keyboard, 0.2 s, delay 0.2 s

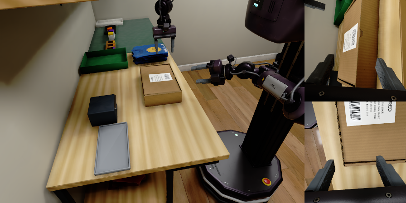R 42 379 911, 0 100 0, -99 0 -14, 70. L 182 440 747, -84 32 44, 37 93 5, 70. Base. Camera 548, -4 62 79, 100 6 0

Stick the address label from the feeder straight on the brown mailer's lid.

esc
